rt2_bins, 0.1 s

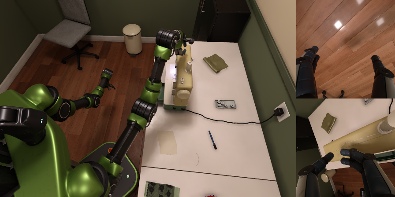R 802 45 1072, 45 -3 -89, -80 -46 -38, 17, tips 0 -39 146, 12 -3 138, -12 -6 136. L 442 593 405, 0 0 -100, -100 0 0, 126, tips 0 75 145, 12 -74 147, -12 -74 147. Camera 239 -391 1690, 30 44 -85, 78 -63 -4

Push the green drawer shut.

0 113 136 118 122 128 127 220 128 128 128 128 128 128 128 128 128 128 128 128 128 128 128 0 128 128 128 128 128 128 128 128 128
